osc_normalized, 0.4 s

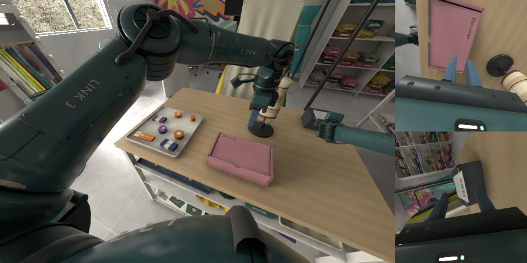R 751 -434 94, 83 -44 -33, -34 7 -94, 57. L 521 -61 192, -1 1 -100, 99 -13 -1, 20. Base. Head 16 42. Camera 110 23 482, 71 20 -67, 27 -96 0

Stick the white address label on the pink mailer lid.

[0.113, -0.061, -0.041, 0.000, 0.000, 0.000, 0.46, 0.000, 0.000, 0.000, 0.000, 0.000, 0.000, 0.63, 0.000, 0.000, 0.000, 0.000, 0.000]
